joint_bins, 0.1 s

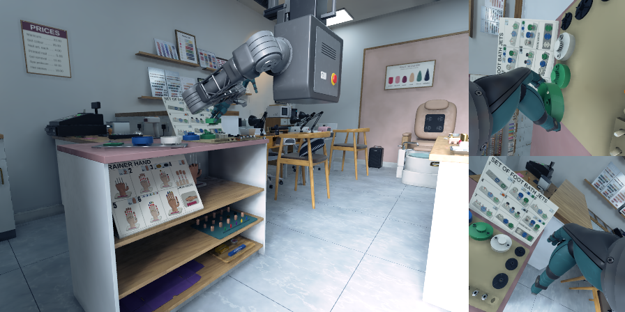R joints 64 60 -33 110 64 -97 34, 542 -333 1101, 0 0 -100, 100 0 0, 96, tips 15 -12 123, 21 106 124, 4 106 125, -13 107 122. L joints 63 12 -73 102 14 -100 26, 546 -12 915, 32 53 -79, -85 53 1, 83, tips 15 2 125, 24 -96 125, 6 -96 125, -11 -43 55. Torso joints 270. Base. Camera -437 950 916, 65 -75 -15, -76 -65 0

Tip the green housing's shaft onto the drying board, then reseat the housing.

128 128 128 128 128 128 128 255 128 128 128 128 128 128 128 128 128 128 128 128 129 118 126 122 127 127 128 180 128 128 128 127 129 129 128 128 128 128 128 128 128 128 128 128
